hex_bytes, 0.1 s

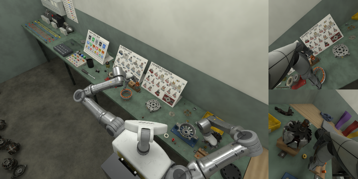R 605 1189 452, -2 100 -4, 74 -1 -67, 17, tips 16 28 122, 18 74 123, 7 47 81, -11 44 72. L -23 949 877, 0 100 0, -67 0 -74, 104, tips 9 10 133, 25 -112 135, 6 -113 135, -11 -113 131. Base. Camera 1254, 1 76 66, 100 -2 0

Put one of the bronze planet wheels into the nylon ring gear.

80680287A800800800D5A800800800800800800800800800800800800800800800800800800000800800800800800800800800800800800800800800800
